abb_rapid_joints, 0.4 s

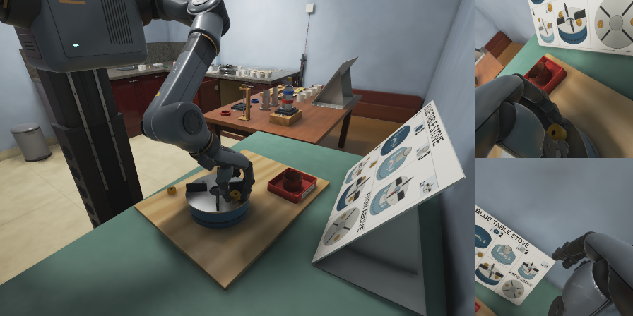R joints 110 35 -66 66 -103 90 -126, 598 69 557, 0 0 -100, 100 0 0, 96, tips 17 -13 122, 29 106 123, 6 107 125, -18 107 121. L joints 84 8 -108 70 74 -88 154, 564 -18 86, 0 1 -100, -37 -93 -1, 22, tips 16 -28 124, 25 -66 125, 6 -67 124, -13 -40 66. Torso joints 780. Camera 823 -386 424, -50 73 -47, 83 56 -1
T_ROB_R: MoveAbsJ [110.3,35.2,-65.7,66.3,-103.4,90.0,-125.9], vmax, fine, tool0;
T_ROB_R: g_MoveTo 96.0;
T_ROB_R: Set_thumb [16.8,-12.7,121.9];
T_ROB_R: Set_index [29.1,105.9,123.5];
T_ROB_R: Set_middle [5.6,107.0,124.6];
T_ROB_R: Set_ring [-18.0,106.8,121.1];
T_ROB_L: MoveAbsJ [83.6,7.5,-108.5,69.7,74.5,-87.9,153.6], vmax, fine, tool0;
T_ROB_L: g_MoveTo 21.8;
T_ROB_L: Set_thumb [16.5,-28.0,123.8];
T_ROB_L: Set_index [25.2,-66.1,124.9];
T_ROB_L: Set_middle [5.6,-66.6,124.3];
T_ROB_L: Set_ring [-13.1,-40.4,66.2];
Set_torso [779.9];

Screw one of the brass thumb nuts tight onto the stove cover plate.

T_ROB_R: MoveAbsJ [110.3,35.2,-65.7,66.3,-103.4,89.9,-126.0], vmax, fine, tool0;
T_ROB_L: MoveAbsJ [83.4,7.7,-108.7,70.0,74.0,-87.3,153.6], vmax, fine, tool0;
T_ROB_L: g_MoveTo 4.0;
T_ROB_L: Set_thumb [17.3,-33.1,123.0];
T_ROB_L: Set_index [24.6,-61.4,124.4];
T_ROB_L: Set_middle [5.6,-62.7,124.8];
T_ROB_L: Set_ring [-13.2,-40.4,66.3];
